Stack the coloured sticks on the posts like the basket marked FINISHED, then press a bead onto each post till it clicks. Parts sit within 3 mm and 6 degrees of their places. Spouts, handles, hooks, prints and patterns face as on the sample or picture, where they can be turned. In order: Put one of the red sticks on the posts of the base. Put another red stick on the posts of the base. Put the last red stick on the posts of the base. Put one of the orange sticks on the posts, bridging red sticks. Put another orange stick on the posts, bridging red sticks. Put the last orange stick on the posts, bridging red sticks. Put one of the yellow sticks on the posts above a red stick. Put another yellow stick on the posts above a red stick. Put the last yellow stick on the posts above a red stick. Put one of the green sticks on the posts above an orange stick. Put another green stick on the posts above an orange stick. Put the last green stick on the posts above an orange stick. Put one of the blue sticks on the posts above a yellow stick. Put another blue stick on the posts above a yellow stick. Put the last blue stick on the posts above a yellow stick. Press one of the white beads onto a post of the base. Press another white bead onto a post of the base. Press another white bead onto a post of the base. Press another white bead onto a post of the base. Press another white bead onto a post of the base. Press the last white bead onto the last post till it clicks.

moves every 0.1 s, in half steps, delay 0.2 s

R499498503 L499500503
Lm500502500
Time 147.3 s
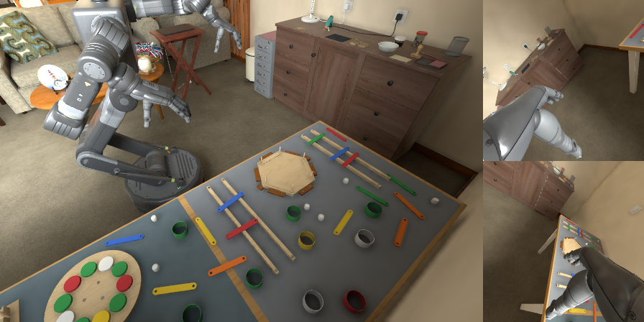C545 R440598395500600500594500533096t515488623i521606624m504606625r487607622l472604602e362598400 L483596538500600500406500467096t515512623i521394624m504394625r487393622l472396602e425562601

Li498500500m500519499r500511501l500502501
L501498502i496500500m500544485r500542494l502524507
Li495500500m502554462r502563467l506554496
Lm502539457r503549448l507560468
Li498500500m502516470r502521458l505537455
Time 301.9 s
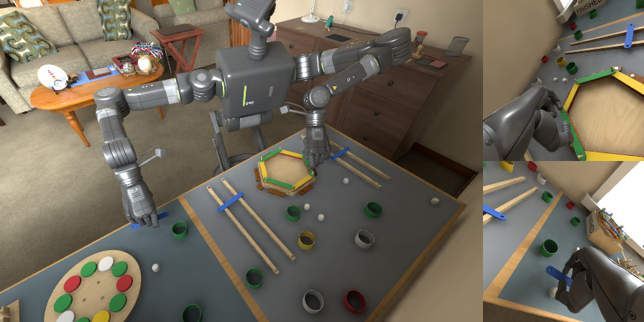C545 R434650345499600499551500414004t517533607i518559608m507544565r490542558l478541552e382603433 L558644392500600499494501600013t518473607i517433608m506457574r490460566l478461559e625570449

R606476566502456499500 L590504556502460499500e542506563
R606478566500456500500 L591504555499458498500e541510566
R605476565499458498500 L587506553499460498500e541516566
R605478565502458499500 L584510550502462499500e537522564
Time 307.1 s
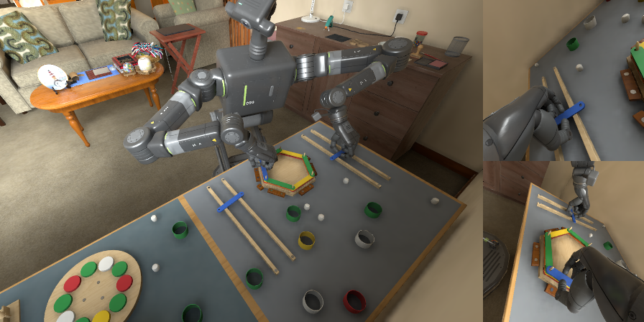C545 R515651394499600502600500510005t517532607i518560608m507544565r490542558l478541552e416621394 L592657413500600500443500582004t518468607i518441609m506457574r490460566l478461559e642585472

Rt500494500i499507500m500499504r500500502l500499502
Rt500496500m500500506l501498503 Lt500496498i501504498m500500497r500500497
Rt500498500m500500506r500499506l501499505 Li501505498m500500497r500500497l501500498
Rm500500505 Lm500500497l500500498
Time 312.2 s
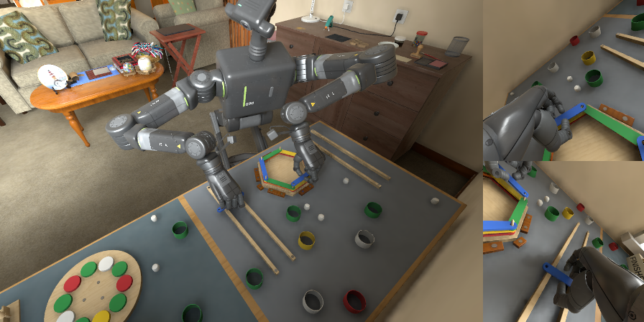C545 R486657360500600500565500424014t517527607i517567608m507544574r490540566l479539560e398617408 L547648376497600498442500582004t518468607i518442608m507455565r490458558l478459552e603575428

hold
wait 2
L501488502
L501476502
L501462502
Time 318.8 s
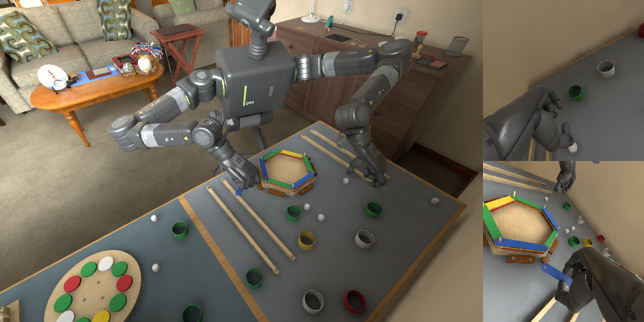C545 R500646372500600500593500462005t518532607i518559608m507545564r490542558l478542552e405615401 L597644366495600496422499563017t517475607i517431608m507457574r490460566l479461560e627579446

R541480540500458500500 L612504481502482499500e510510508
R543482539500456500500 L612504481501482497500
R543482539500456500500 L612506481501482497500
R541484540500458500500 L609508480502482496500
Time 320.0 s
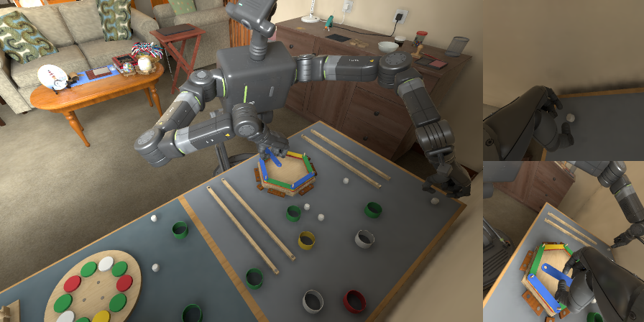C545 R524637394500600500589500545005t518532607i518559608m507545564r490542558l478542552e434616384 L650650356499600500407499538017t517475607i517431608m507457574r490460566l479461560e629588445

R541490540500458500500
R541492540500458500500e574494485
R541492540500458500500e574494489 L498498501
R540494538500458500500e575494494
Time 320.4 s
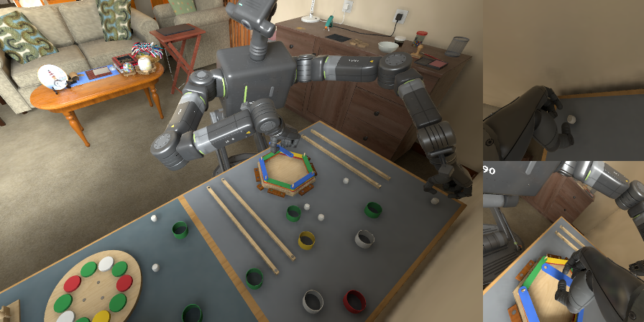C545 R533635402500600500571500570005t518532607i518559608m507545564r490542558l478542552e448616381 L650650356500600500407500538017t517475607i517431608m507457574r490460566l479461560e629588445

R540496538502458499500e577500497
R535504535500462500500
R529512529500468500500
R520516520499478498500
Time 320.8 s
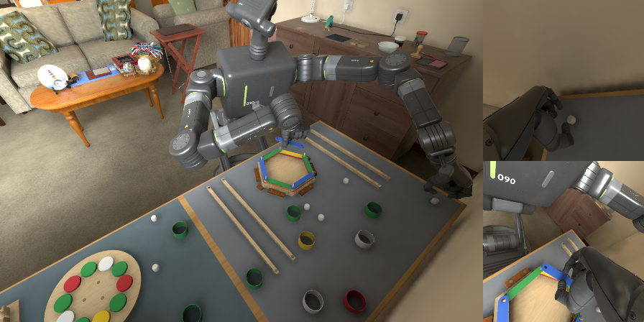C545 R541635409500600500549500587005t518532607i518559608m507545564r490542558l478542552e462615380 L650650356500600500407500538017t517475607i517431608m507457574r490460566l479461560e629588445

R508518512
R501514504
R497506502500500500500
hold
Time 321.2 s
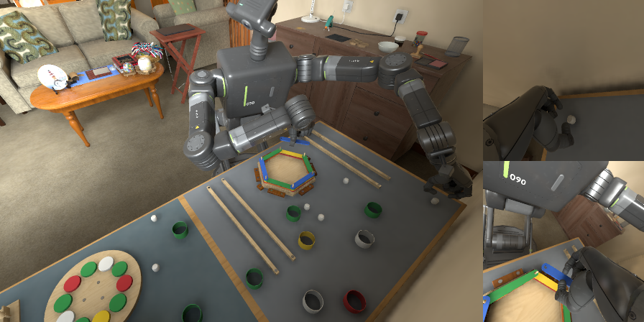C545 R544638412500600500540500592005t518532607i518559608m507545564r490542558l478542552e466617380 L650650356500600500407500538017t517475607i517431608m507457574r490460566l479461560e629588445

hold
R498498501
hold
hold
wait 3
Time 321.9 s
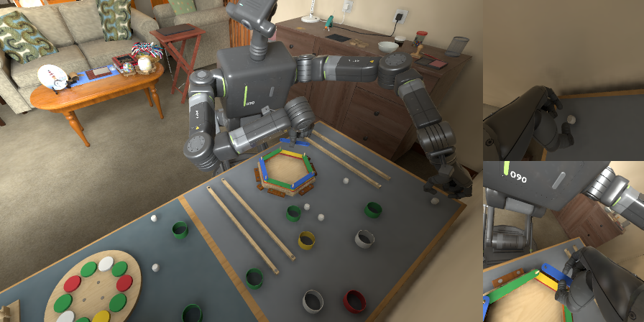C545 R544639412500600500540500592005t518532607i518559608m507545564r490542558l478542552e467618380 L650650356500600500407500538017t517475607i517431608m507457574r490460566l479461560e629588445

R496498501 L497496502
hold
R496498501
R496498501
Rt498502498 L497496502
hold
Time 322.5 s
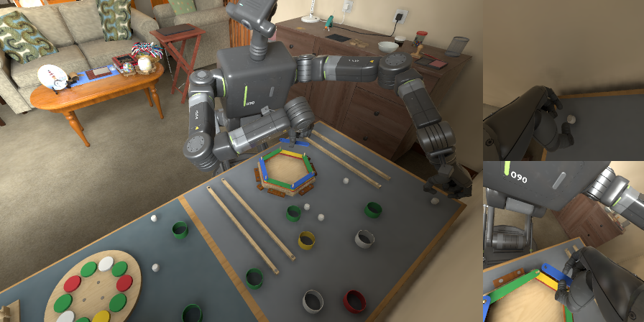C545 R544639412500600500540500592005t518532607i518559608m507545564r490542558l478542552e466618380 L650650356500600500407500538017t517475607i517431608m507457574r490460566l479461560e629588445

R498504501 L498504501
R499516503499502503500t500503498i501494498 L498518501
R499528503499504506500 L498532501502500499500
R498536504498504508500 L498534501
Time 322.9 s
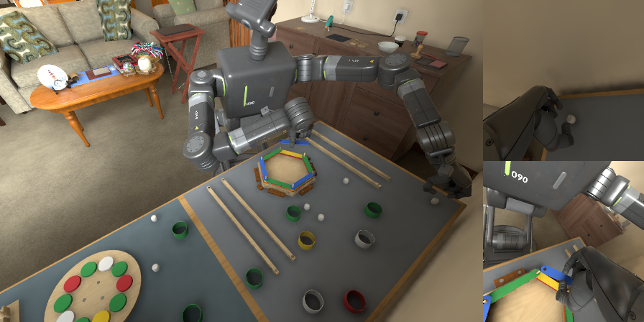C545 R544641412499600500540501591004t516532607i518557607m507545564r490542558l478542552e466618380 L650652356500600500407500538017t517475607i517431608m507457574r490460566l479461560e629588445

R497534502498504508500 L498530501
R497528502 L498522501
R498518501 L497514502
R498516501 L497506502
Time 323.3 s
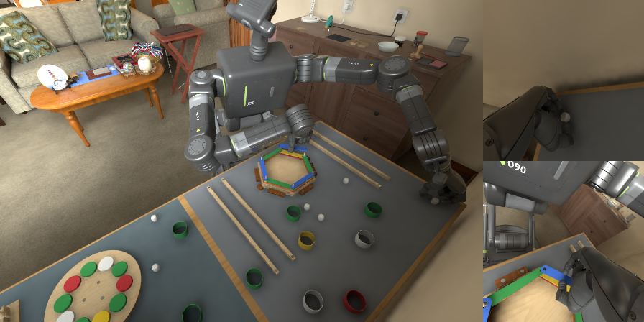C545 R543647412494600499542503591004t516532607i519557607m507545564r490542558l478542552e466621381 L650658356500600500407500538017t517475607i517431608m507457574r490460566l479461560e629591444

R498510501
hold
Ri501497499
hold
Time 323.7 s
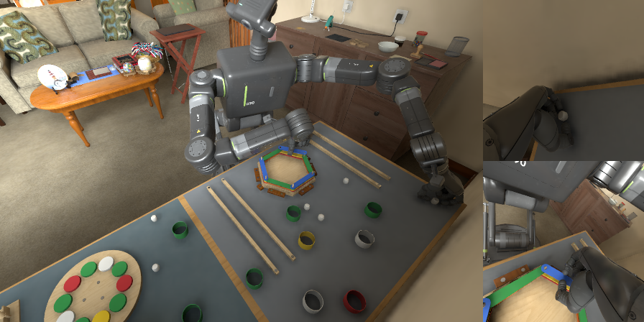C545 R543649412494600499542503590004t517532607i519557607m507545564r490542558l478542552e466622381 L650659356500600500407500538017t517475607i517431608m507457574r490460566l479461560e629592444

hold
hold
R498504501499500498500 Lt501495500i501505500
R497510502498500497500
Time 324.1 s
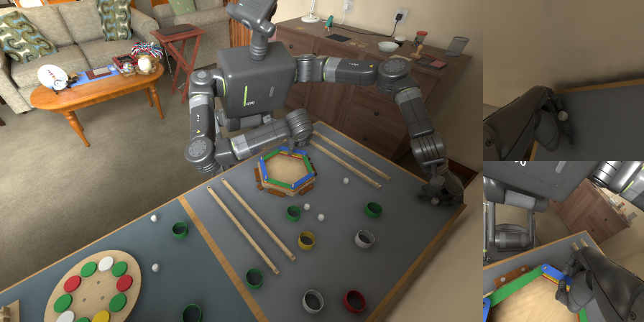C545 R543649412494600499542503590004t517533607i519557608m507545564r490542558l478542552e466622381 L650659356500600500407500538017t517475607i517431608m507457574r490460566l479461560e629592444

R497512502497500495500 Li501505500
R497508502i500498500 Li500505500
R498504501t500501499i500499500 Lt500499500i500505500
Rt500499500i500500499 Lt500498500i501506500
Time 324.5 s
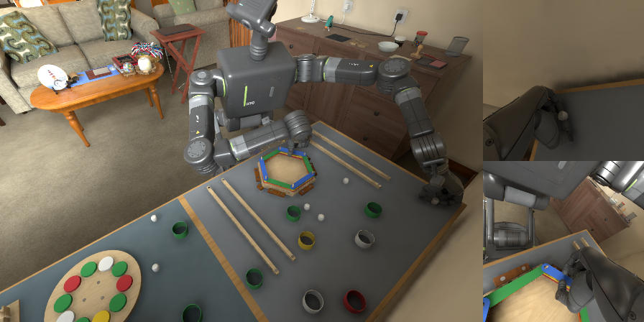C545 R543651412497600498543504590004t517533607i519558608m507545564r490542558l478542552e465624381 L650659356500600500407500538009t518471607i518437608m507457574r490460566l479461560e629592444

Rt500498500i500501499 Lt500497500i501506500
Rt500497500 Lt500500499i500501499
Rt500497500i500502500 Lt500497498i500503498m500500498r500500498l500500498
Rt500494500i500507500m500500502r500499501l500499501 Li500503497m500500497r500500497
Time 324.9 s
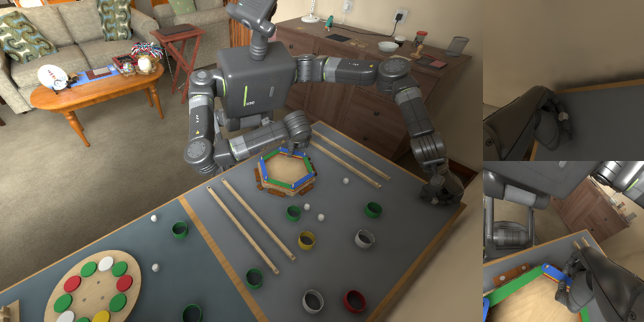C545 R544652412497600497543504590006t517531607i519559607m507545564r490542558l478542552e465624382 L650659356500600500407500538006t517470607i518441609m507457574r490460566l479461560e629592444

Rt500497500i499507500m500499505r500500503l500498504 Lt501495498i501505498m500500497r500500497l501500497
Rm500499507r500500504l500499503 Lm500500497r500500497
Rt500501500r500500504l500500503 Lt500497499m500500497r500500497l501500497
Rm499500504r500500503l500500503 Lm500500497r500500497
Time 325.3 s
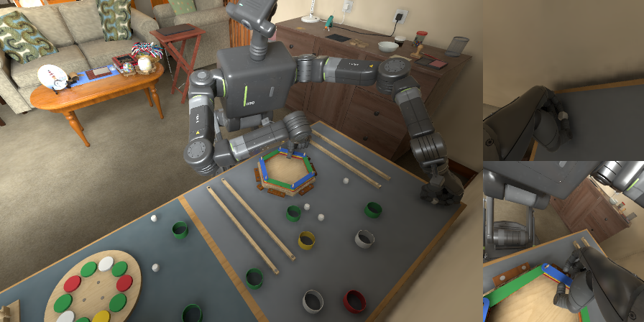C545 R544652412497600498543504590014t517526607i518566607m507544569r490542560l478540555e465624382 L650659356500600500407500538005t518468606i518440608m507456571r490460563l479461557e629592444

Rm499500503l501500502
Rr500500502l501500502 Lm500500497r500499498l500499498
Rm500500501
hold
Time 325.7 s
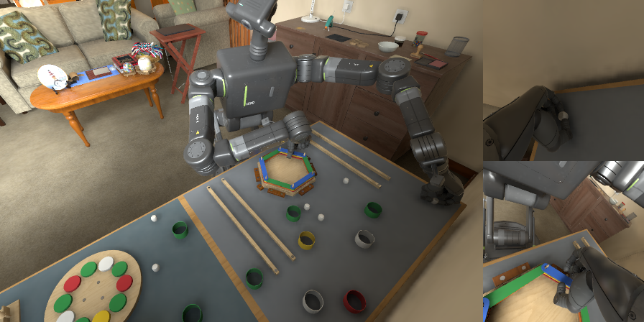C545 R544652412497600498543504590013t517527607i518567607m506543574r490542564l478540558e465624382 L650659356500600500407500538005t518468607i518440609m507456567r490460560l479461554e629592444

Rr500499501l500499501 Lm500499498r499499498l500499499
R494492499t500497500i499503500 L498494501t500495497i501507496
R492480496500502500500r500499501e492484496 L498486501i501508496m500499498l500499499
R480466484500510500500r500499501 L497478502r500499499l500499499
R462456468499518498500 L492474503r500499499
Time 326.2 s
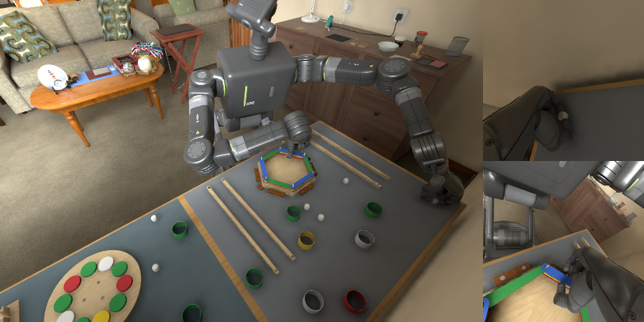C545 R543651411497600498543504590016t517525607i517569608m506544574r490541565l478539560e464623381 L650658356500600500407500538005t518468607i518440609m507455564r490459558l478459552e629592444

R441458448499528498500 L477474508r500499499l500500499
R426464431499536498500 L452474515500504500500r500499499e500476507
R418474423500540500500 L426472522500508500500
R415480422500540500500 L404470530500510500500
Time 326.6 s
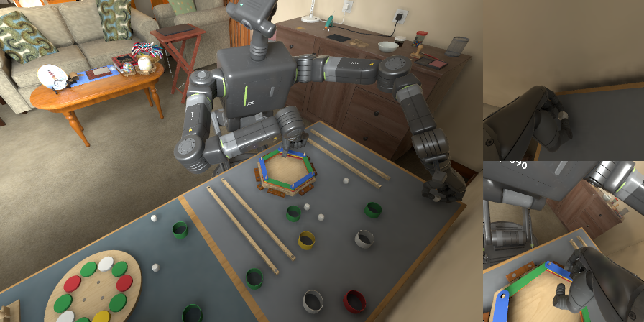C545 R536644404497600497554504584017t517524607i517570608m506544574r490540566l478539560e452619381 L648655357500600500407500538005t518468607i518440609m507455563r490458557l478458551e630589445

R416488424500540500500 L389472532500512500500
R417492421500542500500 L383474534500512500500e494474502
R415494419500542500500e410490531 L382476535500512500500e489470498
R417496421500540500500e419488534 L382478535501512502500e485472491
